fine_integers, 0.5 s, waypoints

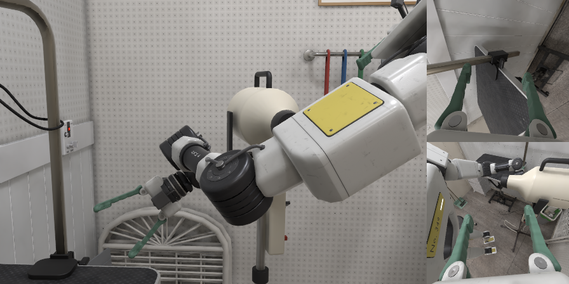R 341 -57 1365, 7 80 -60, 100 -9 0, 124. L 670 569 960, 39 73 -56, -41 -41 -81, 124. Camera -186 997 1321, 75 -65 -15, -65 -76 0
34142,-5706,136507,-17523,-16015,-8708,12400,66979,56933,95958,-20580,7078,-1840,12400

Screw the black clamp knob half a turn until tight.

34153,-5760,136456,-17525,-16010,-8706,12400,66418,56334,97403,-20900,7310,-1682,12400
